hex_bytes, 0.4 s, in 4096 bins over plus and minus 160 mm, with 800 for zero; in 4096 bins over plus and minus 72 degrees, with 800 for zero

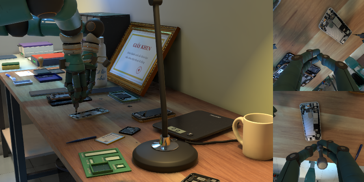R -204 317 1173, 0 100 0, 60 0 -80, 4, tips 0 -11 145, 12 10 146, -12 11 146. L -202 335 1324, -20 95 -24, -33 -29 -90, 0, tips 0 4 144, 12 -4 146, -12 -5 146. Base. Camera 391, -1 25 97, 100 2 0

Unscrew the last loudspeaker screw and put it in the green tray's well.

82081A87080380184EFFF800800800800800800800800800800800800800800800FFF800800800800800800800800800800800800
